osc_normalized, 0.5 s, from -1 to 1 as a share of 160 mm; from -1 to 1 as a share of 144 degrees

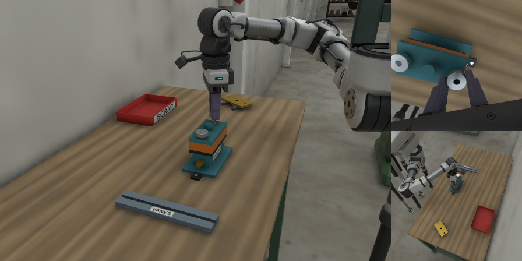R 597 -59 1001, 0 0 -100, 47 -88 0, 29. Base. Camera 347 662 1316, 35 -83 -43, -92 -38 -2

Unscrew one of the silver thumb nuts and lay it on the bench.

[-0.065, -0.345, 0.181, 0.001, 0.002, -0.334, 0.99, 0.000, 0.000, 0.000]
